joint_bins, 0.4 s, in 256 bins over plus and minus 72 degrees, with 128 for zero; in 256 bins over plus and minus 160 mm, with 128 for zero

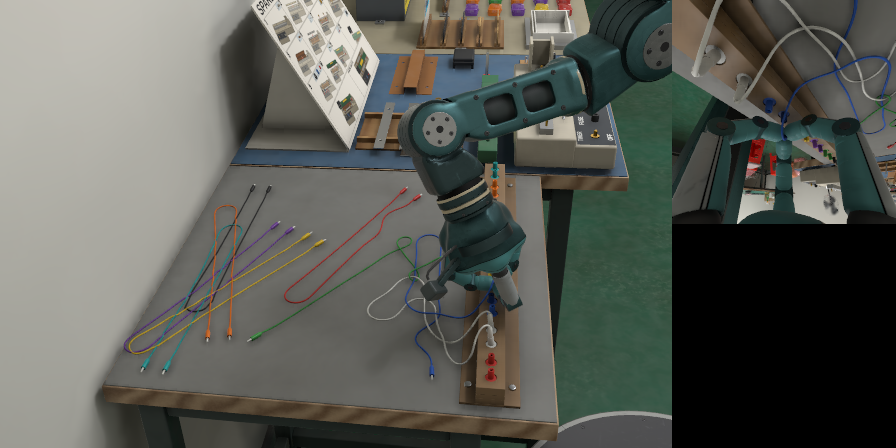R joints -26 11 71 29 -99 99, 313 138 41, -23 -33 -91, 44 -87 21, 0, tips 0 -8 135, 8 5 135, -7 4 135. Torso joints 833. Base. Camera 350 978 677, 16 -83 -54, -99 -16 -6

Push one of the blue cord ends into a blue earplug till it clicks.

133 107 166 133 141 135 0 128 125 132 131 130 132 125 130 132 128 128 128 128
